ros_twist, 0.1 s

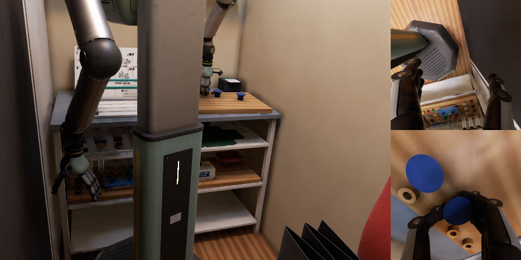R 429 -633 860, 0 -1 -100, -51 86 -1, 27, tips 0 -21 143, 23 16 145, 0 24 147, -23 17 145. L 75 251 670, 0 2 -100, 66 75 2, 126, tips 0 76 145, 23 -74 147, 0 -74 147, -23 -74 147. Base. Camera -929 575 1301, 71 -61 -35, -63 -78 6

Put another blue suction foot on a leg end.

right_twist: {linear: {x: -0.004, y: 0.001, z: 0.042}, angular: {x: 0.00, y: 0.00, z: 0.00}}
right_gripper: {position: 0.012}
right_thumb: {thumb_x: 0.000, thumb_y: -0.021, thumb_z: 0.005}
right_index: {index_x: 0.000, index_y: 0.018, index_z: 0.005}
right_middle: {middle_x: 0.000, middle_y: 0.015, middle_z: 0.002}
right_ring: {ring_x: 0.000, ring_y: 0.011, ring_z: 0.005}
left_twist: {linear: {x: 0.000, y: 0.000, z: 0.000}, angular: {x: 0.00, y: 0.00, z: 0.00}}
left_gripper: {position: 0.126}
left_thumb: {thumb_x: 0.000, thumb_y: 0.000, thumb_z: 0.000}
left_index: {index_x: 0.000, index_y: 0.000, index_z: 0.000}
left_middle: {middle_x: 0.000, middle_y: 0.000, middle_z: 0.000}
left_ring: {ring_x: 0.000, ring_y: 0.000, ring_z: 0.000}
cmd_vel: {linear: {x: 0.000, y: 0.000}, angular: {z: 0.00}}
